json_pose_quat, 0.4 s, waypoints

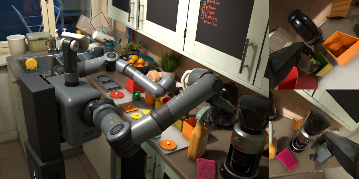R 401 -551 1215, 0 0 -100, 82 -57 0, 8, tips 17 29 123, 25 63 125, 6 44 75, -13 41 66. L 603 -186 1003, 0 -1 -100, -97 24 0, 5, tips 16 -31 123, 25 -62 124, 6 -44 69, -13 -42 61. Base. Camera -444 -1088 1826, 55 70 -45, 80 -60 4
{"right": {"position": [0.401, -0.551, 1.215], "rotation": [0.000, -0.886, -0.464, -0.001], "gripper": 0.008, "thumb": [0.017, 0.029, 0.123], "index": [0.025, 0.063, 0.125], "middle": [0.006, 0.044, 0.075], "ring": [-0.013, 0.041, 0.066]}, "left": {"position": [0.603, -0.186, 1.003], "rotation": [0.002, 0.618, -0.786, 0.003], "gripper": 0.005, "thumb": [0.016, -0.031, 0.123], "index": [0.025, -0.062, 0.124], "middle": [0.006, -0.044, 0.069], "ring": [-0.013, -0.042, 0.061]}, "base": [0.000, 0.000, 0.000]}

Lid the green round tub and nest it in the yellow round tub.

{"right": {"rotation": [-0.003, -0.884, -0.467, -0.001], "index": [0.025, 0.062, 0.124], "middle": [0.006, 0.044, 0.074], "ring": [-0.013, 0.041, 0.065]}, "left": {"index": [0.025, -0.061, 0.124], "middle": [0.006, -0.044, 0.074], "ring": [-0.013, -0.041, 0.066]}}
